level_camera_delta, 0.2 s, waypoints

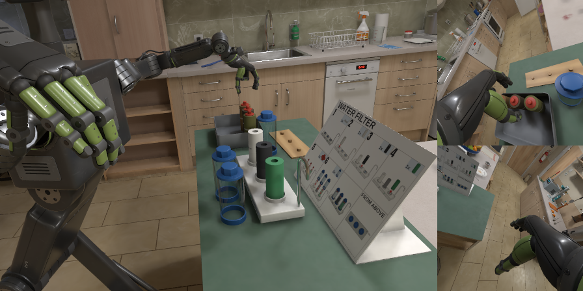R -180 132 310, 0 100 0, 98 0 -19, 96, tips 15 -12 123, 21 106 124, 4 106 125, -13 107 122, -28 104 102. L 89 353 1301, 1 100 -2, -84 0 -55, 69, tips 14 -5 124, 23 -88 126, 6 -89 125, -10 -40 66, -21 -39 60. Base. Camera 595, -4 42 91, 100 9 0

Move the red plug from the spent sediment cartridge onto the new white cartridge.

R500500500 L497500559501488500499t500500500i500500500m500500500r500501500l500500499 B500500500
